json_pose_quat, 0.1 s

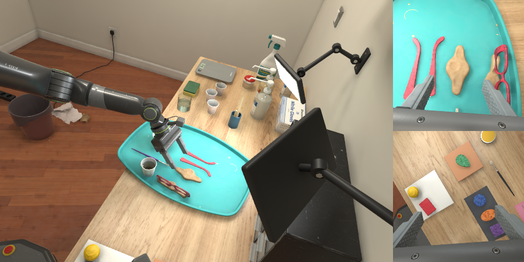R 598 44 257, 3 26 -96, 90 -43 -9, 110. L 551 549 74, 58 -10 -81, -17 -99 0, 74. Camera 697 -32 814, -12 70 -70, 94 30 14
{"right": {"position": [0.598, 0.044, 0.257], "rotation": [0.106, -0.843, -0.521, -0.081], "gripper": 0.110}, "left": {"position": [0.551, 0.549, 0.074], "rotation": [0.028, 0.947, -0.079, 0.311], "gripper": 0.074}}

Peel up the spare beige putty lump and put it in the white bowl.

{"right": {"position": [0.597, 0.044, 0.258], "rotation": [0.106, -0.843, -0.521, -0.082]}, "left": {"position": [0.551, 0.550, 0.074], "rotation": [0.028, 0.947, -0.079, 0.310], "gripper": 0.070}}
